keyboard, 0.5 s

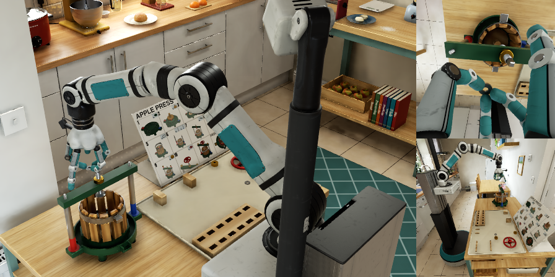R -352 918 1338, 1 100 0, 100 -1 -6, 16, tips 0 -16 132, 94 -31 143, 9 12 133, -9 13 132, -93 -30 143. Base. Camera 1251, 0 52 85, 100 0 0

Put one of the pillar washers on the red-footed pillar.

> a69 f46 s30 q5 x14
